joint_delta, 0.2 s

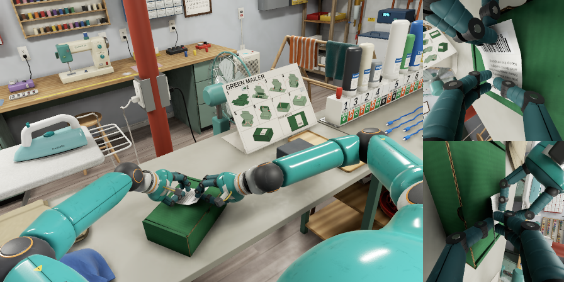R joints 85 61 -64 125 25 -58 69, 575 -46 107, 75 42 -51, 45 25 86, 0, tips 0 -6 145, 12 6 147, -12 7 146. L joints 107 52 -81 83 109 -38 -23, 640 -10 96, 27 -66 -70, -27 65 -72, 1, tips 0 8 144, 12 -11 147, -12 -11 147. Torso joints 397. Base. Camera -50 245 674, 76 -41 -49, -52 -85 -9

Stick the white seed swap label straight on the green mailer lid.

R500500500499501502499500t500508496i500493497m500495498 L488493499494496506493504t500504502i500500500m500500499 B500500500
